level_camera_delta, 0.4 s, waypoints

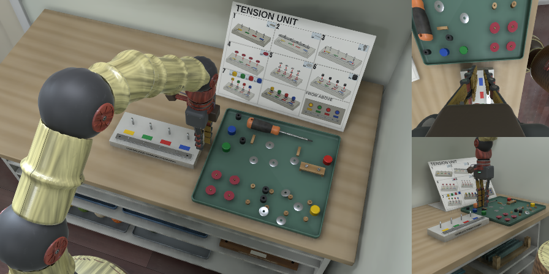R -39 1059 712, -2 100 0, -35 0 -94, 17. Camera 1153, -2 83 56, 100 3 0

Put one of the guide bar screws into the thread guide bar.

R647501475500502498500
